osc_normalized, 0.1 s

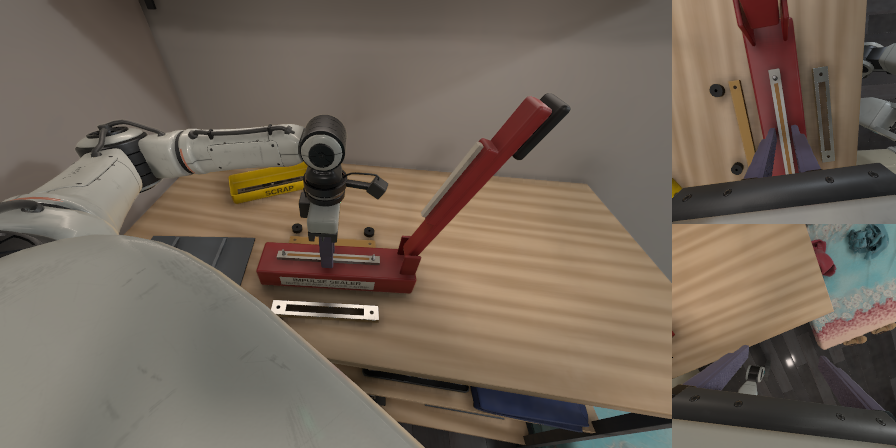R 518 -300 246, 0 0 -100, 0 -100 0, 128. L 379 282 75, 0 0 -100, -81 -59 0, 28. Base. Head 40 46. Camera 132 52 517, 53 45 -72, 64 -77 0

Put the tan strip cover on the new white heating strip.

[0.000, 0.000, 0.000, 0.000, 0.000, 0.000, -1.00, 0.007, 0.006, 0.034, 0.000, 0.000, 0.000, 0.56, 0.000, 0.000, 0.000, 0.000, 0.000]
